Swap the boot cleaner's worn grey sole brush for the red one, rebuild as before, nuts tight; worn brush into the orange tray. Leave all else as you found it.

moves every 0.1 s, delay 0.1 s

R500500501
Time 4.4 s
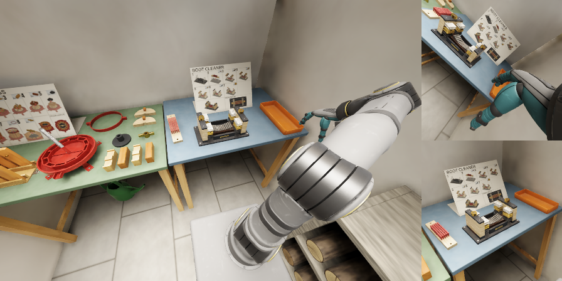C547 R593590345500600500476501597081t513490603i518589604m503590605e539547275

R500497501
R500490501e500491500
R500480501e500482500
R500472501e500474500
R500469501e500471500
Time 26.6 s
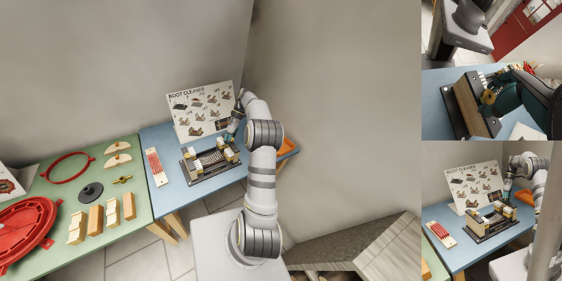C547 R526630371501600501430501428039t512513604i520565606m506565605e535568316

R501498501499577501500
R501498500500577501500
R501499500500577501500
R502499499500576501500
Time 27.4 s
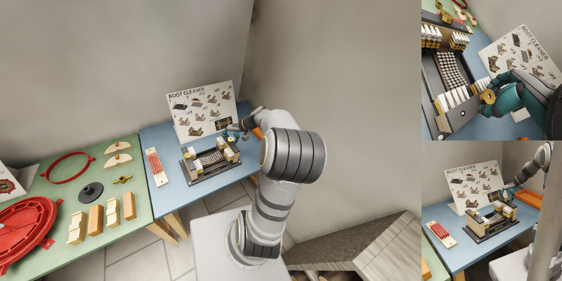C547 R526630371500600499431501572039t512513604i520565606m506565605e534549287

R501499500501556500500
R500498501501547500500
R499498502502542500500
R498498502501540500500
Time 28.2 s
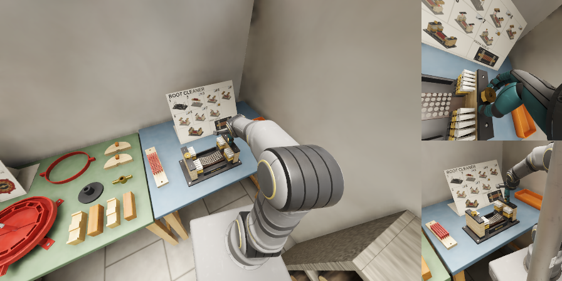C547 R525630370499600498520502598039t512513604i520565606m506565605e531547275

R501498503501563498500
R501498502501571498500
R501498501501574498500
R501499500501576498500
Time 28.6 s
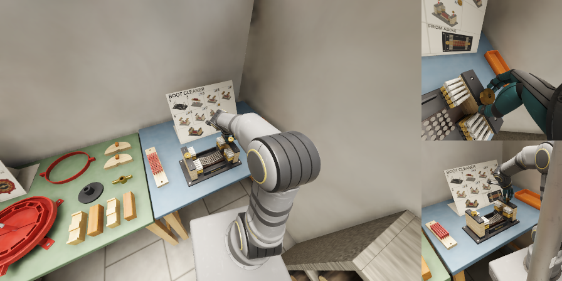C547 R526629371499600499579501562039t512513604i520565606m506565605e529548283

R500500500500576498500
R500501500499576499500
R499501500499576499500t500503500i500497500m500497500
R499500499499575500500t500506500i500494500m500495500
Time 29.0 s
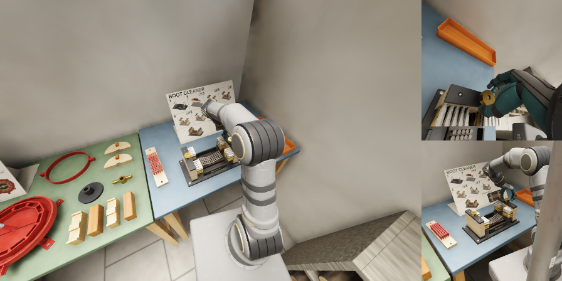C547 R526629371499600501599501486039t512514604i520565606m506565605e524555300

R499500500499575500500i500494500m500495500
R500500500499575500500t500505500i500494500m500495500
R500500500499573500500t500501500i500494500m500495500
R501499500499555500500t501499500i500494500m500494500
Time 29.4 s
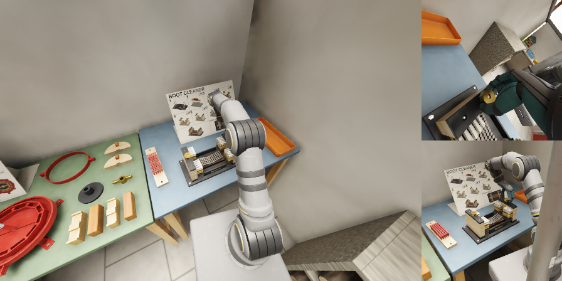C547 R526629371500600501566501425028t512518605i520558606m506559605e522566314

R501499500499533500500t501503499i499497499m500499499
Rt501511498i499495498m500496498
Rt501518496i498493498m499492497
Rt501514497m499493497
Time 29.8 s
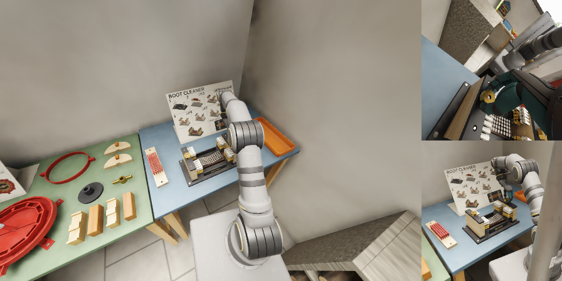C547 R526629371501600500525500403025t512519604i521556605m506558605e524571319

Rt501514496i498492498m499492497
R499500500500498501500t501517495i499491497m500491496
R499500500500480501500t501518495
R499500500500458500500
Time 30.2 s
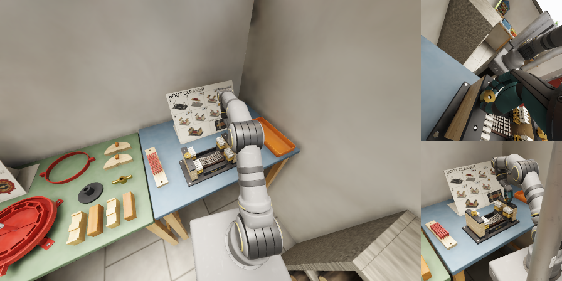C547 R526629371500600500524500403023t513520604i520555605m505557605e524571319

R500499500500439500500t500518495
R500499500500429500500e494470468
R500499499500425500500
R500499499500423500500
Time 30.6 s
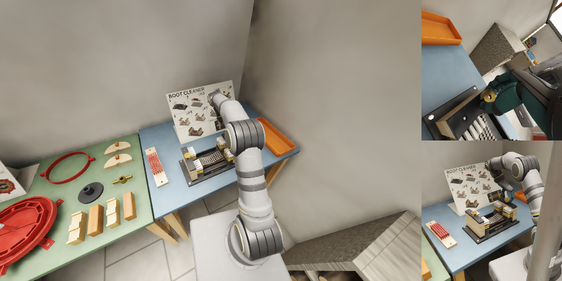C547 R526629371499600500574501433023t514520604i521555605m505556605e522566314

R500499499500422499500
R500499499500422499500
R500499499500422499500
R500499499500423499500t498518495m500492498
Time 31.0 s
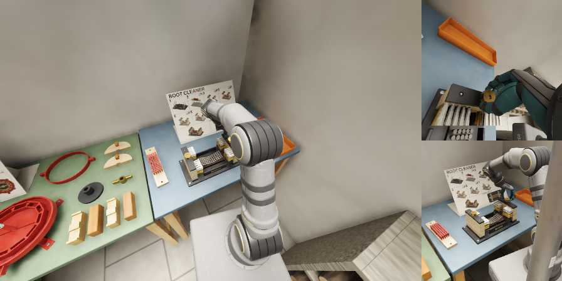C547 R526629371499600500600501496023t514520604i521555605m505556605e524555300

R500499498500423499500
R501499498501424500500
R501500498501431500500
R501500498501440500500
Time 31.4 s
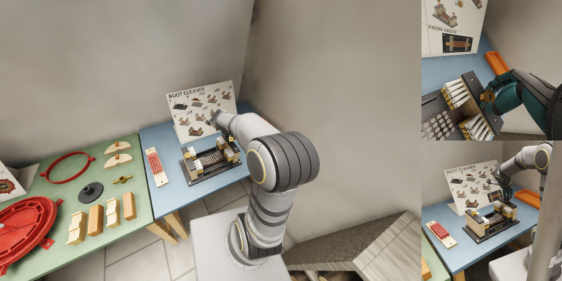C547 R525629371499600499565501576023t513521604i521555605m506557605e528548283

R501500498501448499500
R502499499501453499500
R502499499502456499500t498516495m499490496
R503499500502458500500
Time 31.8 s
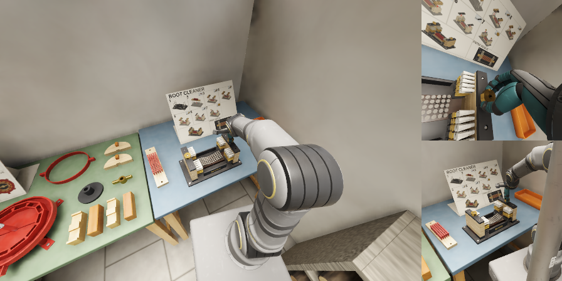C547 R525629371499600498521502598023t512522604i521556605m506558606e531547276

R503499500502460500500
R503499500501456500500
R503499501502449500500
R502499501502441500500
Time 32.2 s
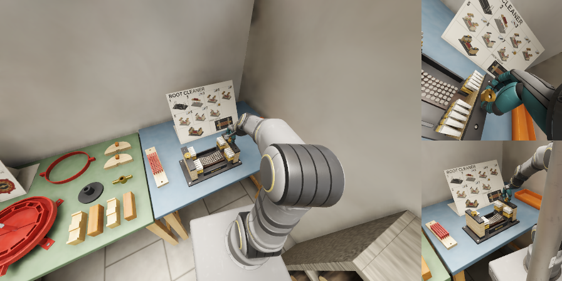C547 R525629371500600498478502598023t512522604i521556605m505558605e532547276

R502499502502434501500
R502498502502428501500
R502498502502425502500
R502499502502424502500
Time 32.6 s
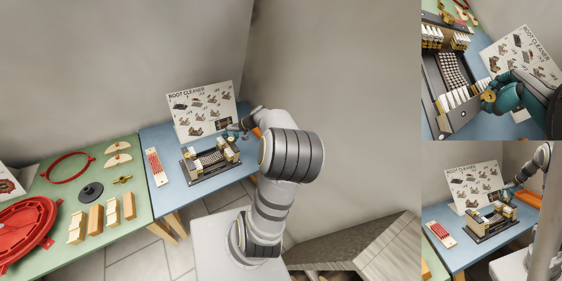C547 R525629371501600499418502557023t512521604i521555605m505558605e533549287

R502499501501423501500
R501499501501423501500
R501499501500423501500
R501499501500424501500
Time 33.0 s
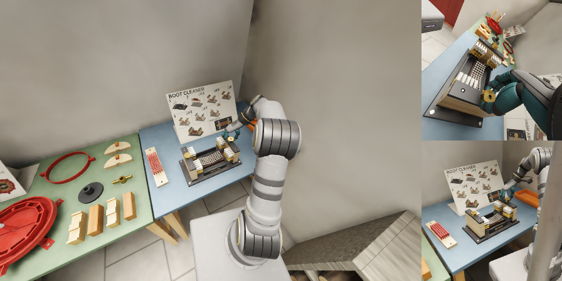C547 R525629371501600500401501490023t512521604i521555605m505557605e536557304

R500499501500424500500
R500499501500424500500t499511497i499494498m500494498
R500499501500423500500t500503500i500499500m500498500
R499499501500430500500t500499500i500501500m500501500
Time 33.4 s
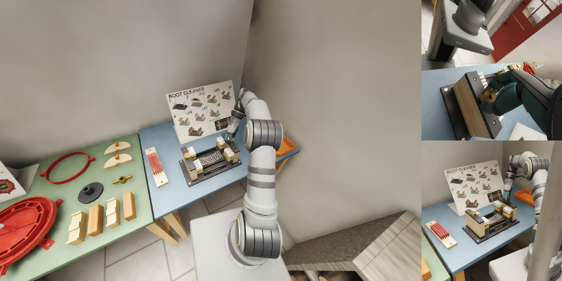C547 R526629371500600500438501422023t512521604i521555605m505557605e535568316

R499499501500450500500t500499500i500502500m500502500
Rt499499500i500502500m500502500
R500500500499487500500t499498500i500502500m500503500
Rt499495500i500508500m500506500
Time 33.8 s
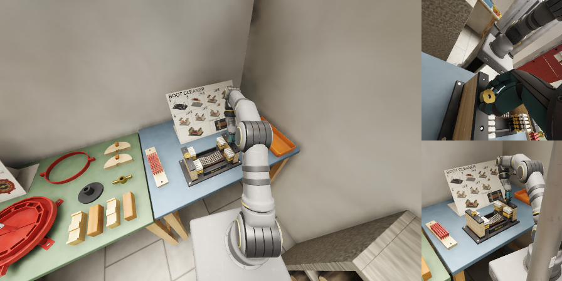C547 R526629371500600500493500400028t513518605i521558605m505559605e531572320

Rt500494500i499507500m500505500
Rt500497500
Ri499501500
R501499500500507500500
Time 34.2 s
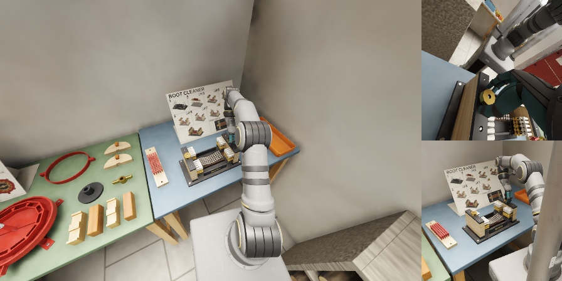C547 R526629371500600500497500400039t512513605i520565605m505565605e530572320

R501499500500527500500
R501499500500548500500
R501499500500564500500
R500499501500572500500
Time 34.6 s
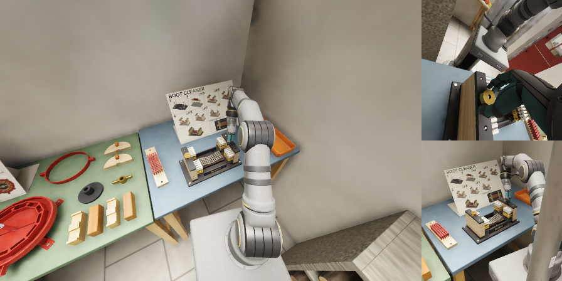C547 R526629371500600500469500405039t512513605i520565605m505565605e532572320

R500499501500575501500
R501499501500576501500
R501499500500576501500
R501499500500577501500
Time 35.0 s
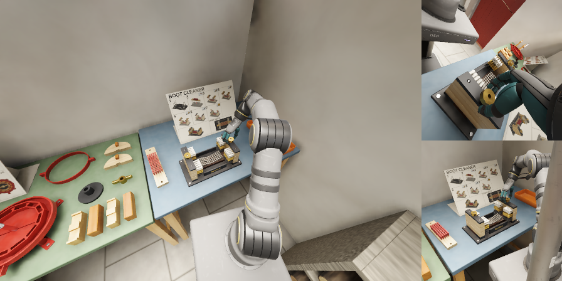C547 R526629371501600500411501454039t512513605i520565605m505565605e537564312

R501499500500577501500
R501499500500577501500
R502499500500576501500
R501499499500574501500
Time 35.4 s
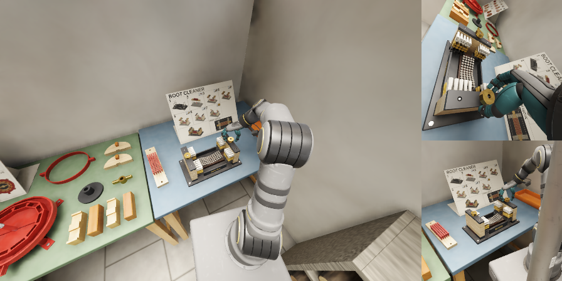C547 R525629371501600500403501523039t512513605i520565605m505565605e536553297

R502500499500571501500
R501500499500567500500
R501500499500559500500
R500499500501551500500
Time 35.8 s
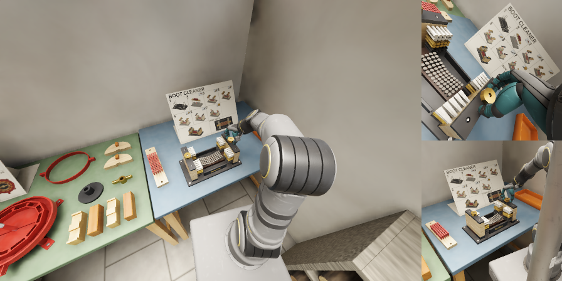C547 R526630371501600498454502589039t512513605i520565605m505565605e533548281

R499498501501545500500
R499498502501541500500
R498499502501541500500
R499499502501543500500
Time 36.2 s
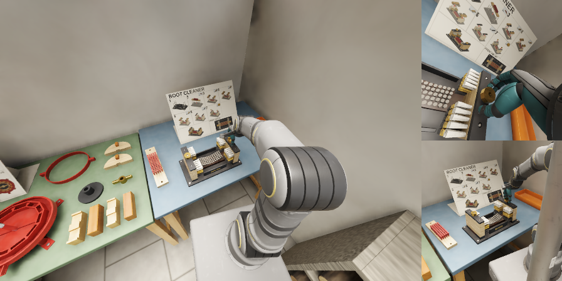C547 R526629370500600498495502600039t512513605i520565605m505565605e532547275

R501499503501545499500
R501498503502551499500
R502498503502560498500
R501498502502568498500
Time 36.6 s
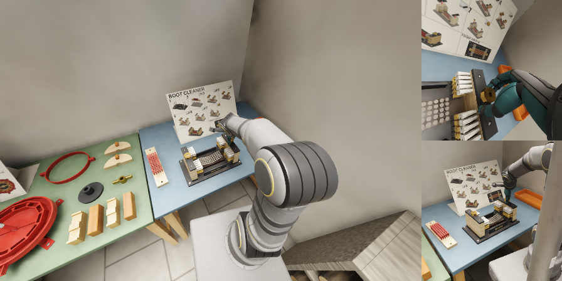C547 R525630370499600498540502592039t512513605i520565605m505565605e530547277

R501498502501573498500
R501499501500575499500
R500500500500576499500
R500500500499576499500
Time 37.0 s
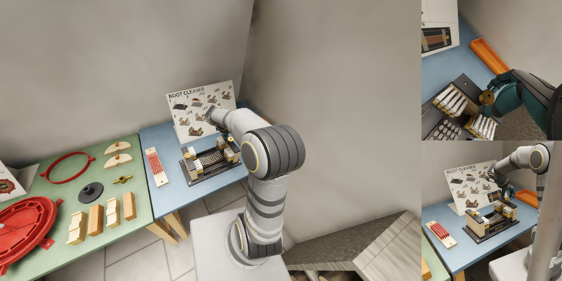C547 R526629371499600500595501532039t512513605i520565605m505565605e527550290

R499501499499576499500t501501500i500499500m500499500
R499500500499576499500t501506500i500495500m500495500
R499500500499576499500i500495500
R500500500499575500500t500505500i500495500m500495500
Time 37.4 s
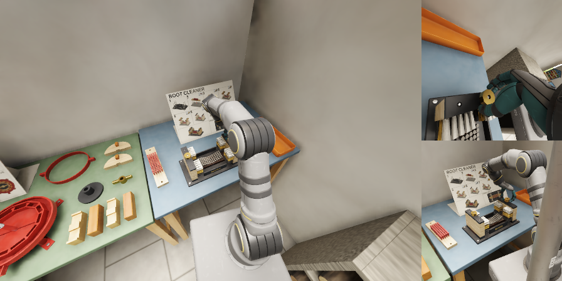C547 R526629371499600501593501462036t513515605i520563605m505563605e523559306

R500500500499575500500t500504500i500495500m500495500
R501500500499561500500t500499500i500495500m500495500
R501500500499540500500i500499500m500495500
Rt500505499i499498499m500498499
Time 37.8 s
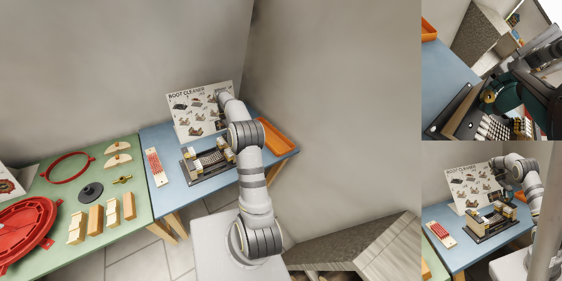C547 R526629371500600501539501408027t512518605i520557606m505558606e524569317

Rt501513497i499494498m500494497
Rt502520495i499491497m500491496
Ri499490498m500490496
hold
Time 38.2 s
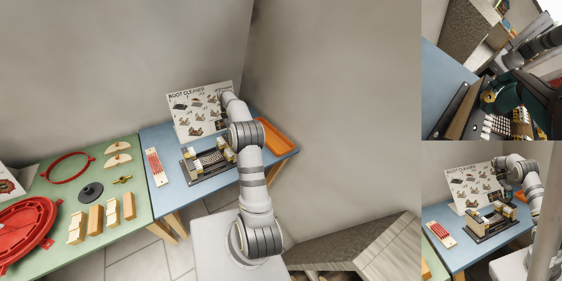C547 R526629371500600500523500403024t513520604i520556605m505557605e525571319

R500499500500486500500
R500499500500464501500t501518495i498491497
R500499500500444500500
R500499500500432500500
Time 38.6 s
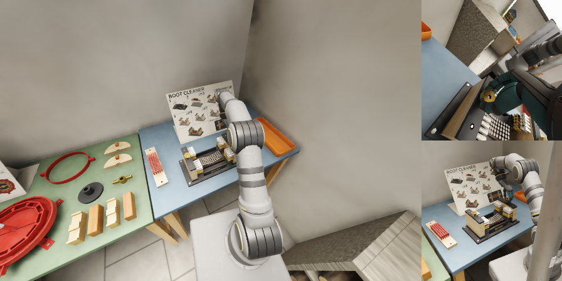C547 R526629371500600500541500409023t514520604i520556605m505557605e524570318

R500499500500427500500
R500499500500424500500
R500499499500423499500
R500499499500423499500
